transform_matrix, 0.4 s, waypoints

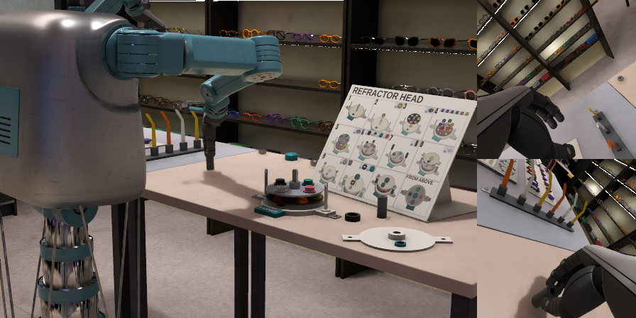R 495 28 925, 0 0 -100, 65 76 0, 14, tips 15 31 124, 24 60 125, 6 59 125. L 550 347 1195, 0 0 -100, -98 -18 0, 36, tips 15 -21 125, 24 -72 125, 6 -73 125. Base. Camera -882 -1486 1340, 69 70 -21, 71 -70 0
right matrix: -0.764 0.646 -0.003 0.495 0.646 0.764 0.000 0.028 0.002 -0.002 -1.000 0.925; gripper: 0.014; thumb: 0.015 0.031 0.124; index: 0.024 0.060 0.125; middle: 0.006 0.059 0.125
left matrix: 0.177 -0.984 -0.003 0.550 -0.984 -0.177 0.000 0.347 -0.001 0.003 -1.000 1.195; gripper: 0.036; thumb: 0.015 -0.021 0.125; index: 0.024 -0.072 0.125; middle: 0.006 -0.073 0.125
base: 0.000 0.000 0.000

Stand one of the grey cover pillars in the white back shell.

right matrix: -0.764 0.645 -0.003 0.480 0.645 0.764 -0.001 -0.025 0.002 -0.002 -1.000 0.960; gripper: 0.000; thumb: 0.016 0.039 0.122; index: 0.024 0.056 0.124; middle: 0.006 0.056 0.124
left index: 0.024 -0.073 0.125; middle: 0.006 -0.072 0.125
